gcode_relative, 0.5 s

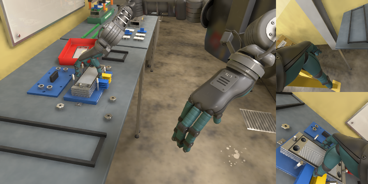R 523 -361 63, -1 -3 -100, 76 -65 2, 86, tips 14 -4 124, 24 97 125, 6 96 125, -10 40 66. L 496 235 229, 0 0 -100, -100 0 0, 96, tips 15 12 123, 21 -106 124, 4 -106 125, -12 -107 122. Base. Camera 792 433 533, -46 -69 -56, -85 53 5

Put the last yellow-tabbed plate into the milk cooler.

T1 G91 G1 X17.4 Y-15.7 Z39.0 A0.2 B-0.2 C0.1 S55.4
T1 M100 (thumb) -1.0 17.1 0.1
T1 M100 (index) 0.0 -17.6 0.2
T1 M100 (middle) 0.0 -18.0 0.1
